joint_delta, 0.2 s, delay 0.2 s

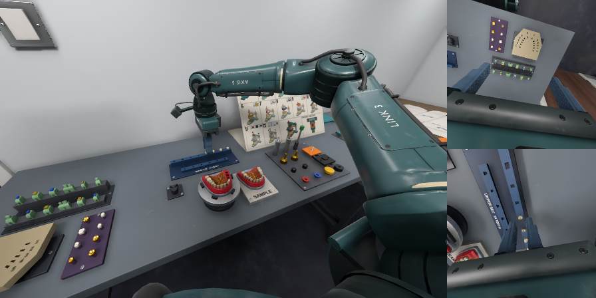R joints 116 27 -115 80 -65 82 -42, 529 -151 52, 0 1 -100, 100 -2 0, 18. L joints -15 139 41 95 139 -98 34, 380 268 257, 0 0 -100, 0 100 0, 110. Torso joints 261. Base. Head -23 35. Camera 110 -34 346, 75 -32 -57, -39 -92 0

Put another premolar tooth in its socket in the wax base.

R492502497506493489502500 L499500500500500500500500 B500500500
